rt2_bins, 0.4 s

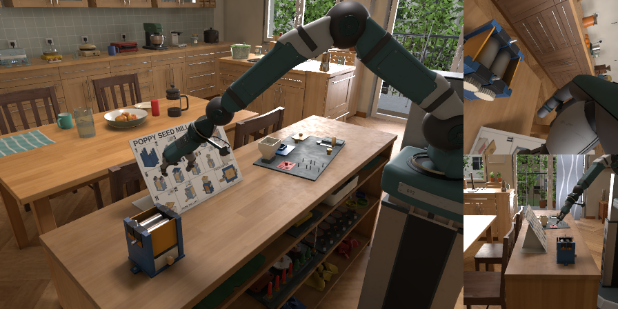R 408 -589 1030, -23 -42 -88, 91 -42 -4, 35, tips 15 13 124, 15 81 126, 7 43 74. Base. Camera 932 106 1474, -67 -61 -42, -67 74 1

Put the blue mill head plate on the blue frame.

0 39 103 128 138 119 78 163 128 128 128 128 128 128 128 128 128 128 128 128
